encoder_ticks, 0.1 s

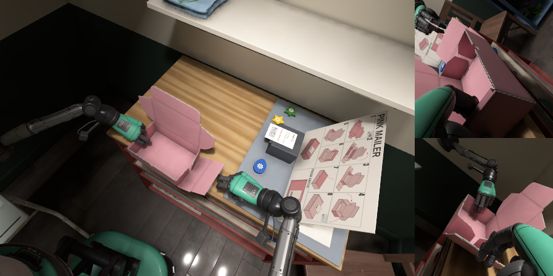R joints 69 83 -63 78 149 -79 -89, 474 -395 943, 12 40 -91, 25 87 42, 34, tips 15 22 125, 24 71 125, 6 71 125, -10 40 66, -21 39 60. L joints 76 28 -66 83 93 -62 -67, 573 -12 887, 33 -14 -93, 24 97 -5, 3, tips 13 -44 121, 23 -62 124, 5 -63 123, -10 -43 56, -22 -41 51. Torso joints 207. Base. Camera 250 -365 1640, 49 12 -87, 33 -94 6
2834,2995,1329,2941,3747,1152,1037,34,15,22,125,24,71,125,6,71,125,-10,40,66,-21,39,60,2917,2372,1301,2992,3105,1342,1288,3,13,-44,121,23,-62,124,5,-63,123,-10,-43,56,-22,-41,51,207,0,0,2048

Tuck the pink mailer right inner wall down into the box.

2753,2984,1425,2935,3729,1144,1047,34,15,22,125,24,71,125,6,72,125,-10,40,65,-21,39,60,2914,2367,1296,2981,3102,1342,1283,1,19,-71,106,21,-49,119,5,-50,118,-10,-42,56,-21,-41,51,206,0,0,2048
